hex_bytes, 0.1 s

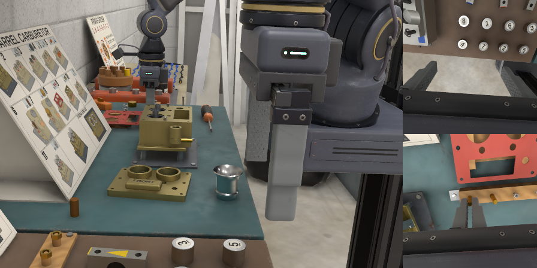R -122 296 1153, 0 100 0, -2 0 100, 6. L 62 139 351, 0 100 0, -3 0 100, 110. Base. Camera 1128, 1 30 96, 100 -5 0

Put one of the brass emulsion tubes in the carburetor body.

8048027B0800800800FFF800800800800800800000800800800
